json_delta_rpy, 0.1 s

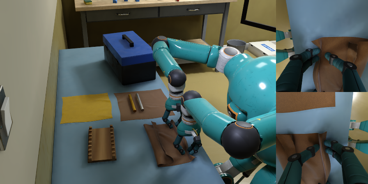R 391 -79 17, -1 0 -100, -100 0 1, 13, tips 0 -15 145, 12 13 147, -12 16 146. L 392 92 17, -1 0 -100, 100 0 -1, 13, tips 0 16 145, 12 -13 147, -12 -15 147. Base. Camera 736 892 788, -16 -85 -51, -98 19 0

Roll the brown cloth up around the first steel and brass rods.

{"right": {"position": {"x": 1.4, "y": 0.3, "z": 0.0}, "grip": 0.03, "thumb": {"thumb_x": 0.0, "thumb_y": 1.4, "thumb_z": 0.0}, "index": {"index_x": 0.0, "index_y": -1.6, "index_z": 0.0}, "middle": {"middle_x": 0.0, "middle_y": -1.1, "middle_z": 0.0}}, "left": {"position": {"x": 1.0, "y": 0.0, "z": 0.0}, "grip": 0.04, "thumb": {"thumb_x": 0.0, "thumb_y": -1.0, "thumb_z": 0.0}, "index": {"index_x": 0.0, "index_y": 1.4, "index_z": 0.0}, "middle": {"middle_x": 0.0, "middle_y": 1.3, "middle_z": 0.0}}}
